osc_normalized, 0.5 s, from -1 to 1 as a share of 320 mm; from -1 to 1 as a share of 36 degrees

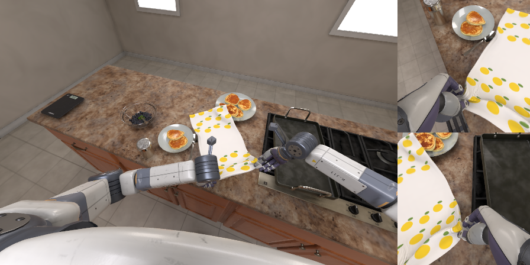R 471 -202 1010, -29 58 -76, 68 -44 -59, 0, tips 16 43 125, 23 54 127, 5 51 126, -12 47 122, -27 49 110. L 389 -22 1009, 19 -61 -77, -19 -79 58, 0, tips 13 -41 124, 22 -52 126, 2 -49 126, -12 -47 122, -28 -49 110. Base. Head 9 52. Camera 125 11 1629, 62 9 -78, 15 -99 0

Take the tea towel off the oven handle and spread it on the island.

[-0.079, -0.035, -0.085, -0.065, 0.048, -0.017, 1.00, 0.000, 0.000, 0.000, 0.000, 0.000, 0.000, 0.000, 0.000, 0.000, 0.000, 0.000, 0.000, 0.000, 0.000, 0.000, -0.081, -0.036, -0.083, -0.005, 0.090, 0.000, 1.00, 0.000, 0.000, 0.000, 0.000, 0.000, 0.000, 0.000, 0.000, 0.000, 0.000, 0.000, 0.000, 0.000, 0.000, 0.000, 0.000, 0.000, 0.000, 0.000, 0.000]
